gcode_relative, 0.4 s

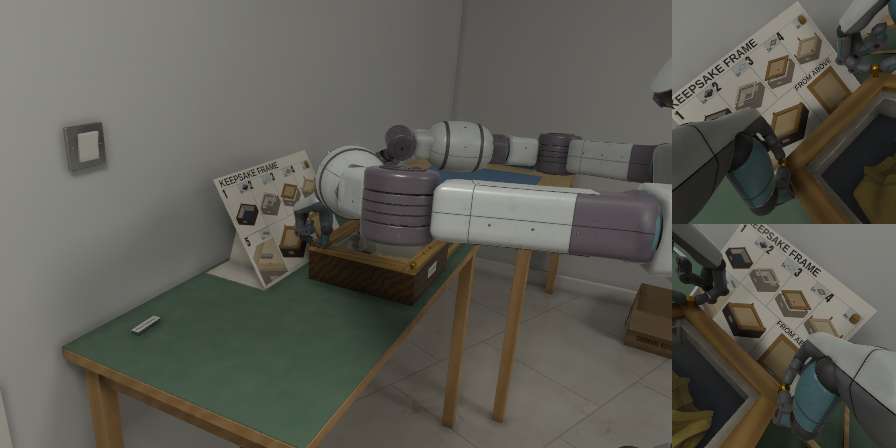R 946 -235 103, 0 0 -100, 95 31 0, 3, tips 25 40 133, 27 71 135, 9 56 79. L 931 16 94, 1 -1 -100, -98 22 -1, 3, tips 25 -41 133, 27 -72 134, 9 -55 78. Base. Camera 200 1128 637, 48 -81 -34, -85 -52 3

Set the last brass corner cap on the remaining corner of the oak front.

T1 G91 G1 X-0.1 Y0.0 Z-3.9 A0.0 B0.0 C0.0 S0.0
T2 G91 G1 X0.0 Y0.0 Z0.0 A0.0 B0.0 C0.0 S0.0
